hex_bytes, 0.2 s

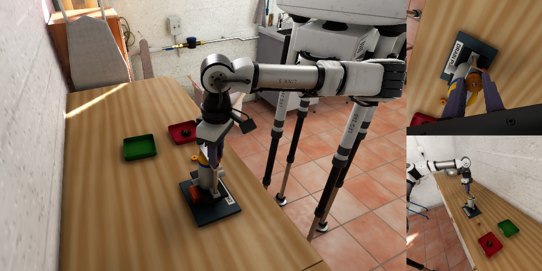R 22 423 476, 0 100 0, -47 0 -88, 24. Base. Camera 1561, -1 60 80, 100 2 0

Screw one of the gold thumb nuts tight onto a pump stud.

80080080D8027FCC9DFFF800800800
